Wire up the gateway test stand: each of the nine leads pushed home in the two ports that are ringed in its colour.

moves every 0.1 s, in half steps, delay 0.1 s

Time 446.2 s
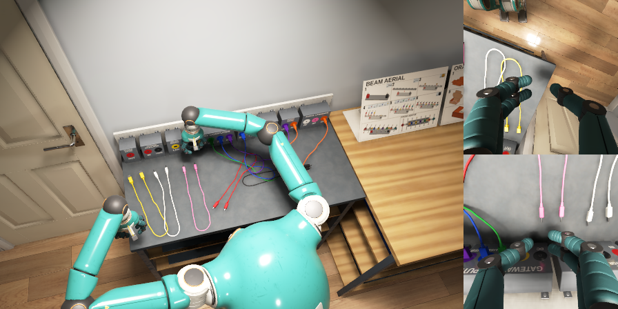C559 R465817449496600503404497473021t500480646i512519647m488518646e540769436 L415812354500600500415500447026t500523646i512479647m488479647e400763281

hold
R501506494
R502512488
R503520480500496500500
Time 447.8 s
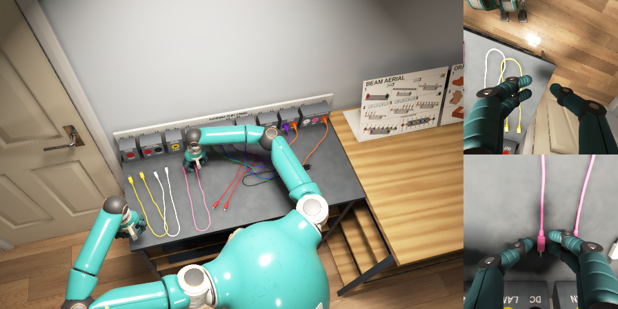C559 R466843442495600501406496467021t500481646i512519647m488518646e543782439 L415812354500600500415500447026t500523646i512479647m488479647e400763281

R500504500t500505500i500495500m500496500
R500506498
R500506498500500500500t500505500i500495500m500495500
Rt500505500i500495500m500495500
Rt500505500i500495500m500495500
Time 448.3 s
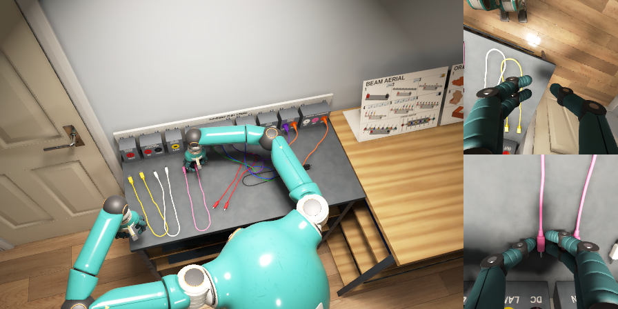C559 R466843442495600502406496467013t500484646i512514647m488514646e543782439 L415812354500600500415500447026t500523646i512479647m488479647e400763281

Rt500505500i500495500m500495500
R498500500t500502500i500499500m500499500
R498492500t500509496i500494497m500494497
R498478500t500517491i500488494m500489494
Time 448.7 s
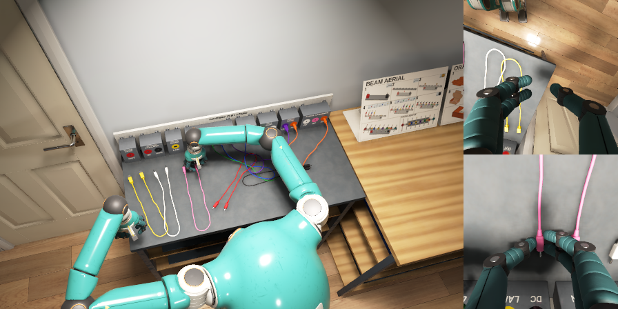C559 R466842442496600501406496467009t500486647i512512647m488512647e543782439 L415812354500600500415500447026t500523646i512479647m488479647e400763281

R500464500t500522488i500483492m500484492
R500460500t500520489m500485493
R500462500t500520490
R500470500
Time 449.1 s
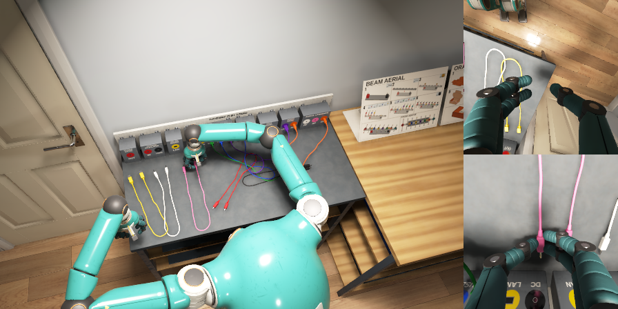C559 R466835442495600501406496467006t500488645i512511647m488511646e543779438 L415812354500600500415500447026t500523646i512479647m488479647e400763281

R500480500
R500490500
hold
hold
